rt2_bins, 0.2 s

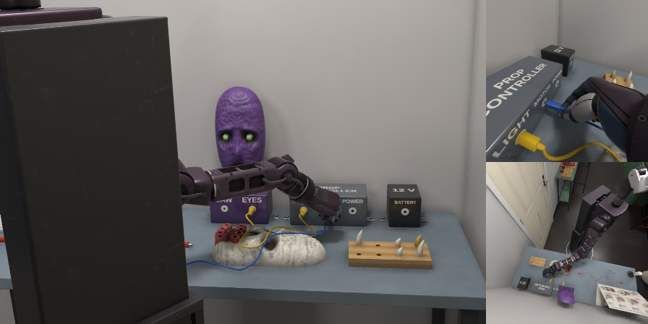R 34 -683 844, 32 -44 -84, -81 -59 0, 0, tips 12 33 105, 13 50 106, 5 37 63, -8 34 56, -18 33 50. Base. Camera -822 386 1390, 70 -65 -28, -69 -72 -5

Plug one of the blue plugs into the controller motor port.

0 131 126 128 128 128 128 255 128 131 128 128 126 128 128 128 128 128 128 128 128 128 128 128 128 128
